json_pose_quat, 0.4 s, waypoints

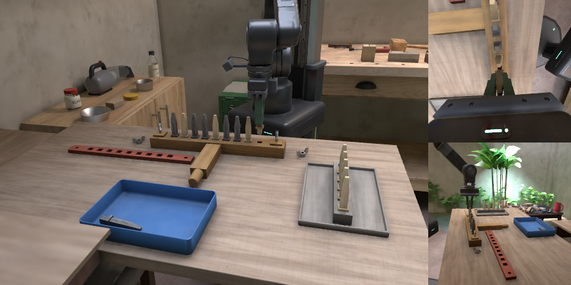R 373 159 106, 0 0 -100, -90 -43 0, 13. Base. Camera 1161 692 469, -68 -61 -41, -65 76 -4
{"arm": {"position": [0.373, 0.159, 0.106], "rotation": [0.001, 0.846, -0.534, 0.000], "gripper": 0.013}, "base": [0.000, 0.000, 0.000]}

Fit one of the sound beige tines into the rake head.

{"arm": {"position": [0.373, 0.158, 0.066], "rotation": [-0.001, 0.846, -0.534, 0.001], "gripper": 0.000}}
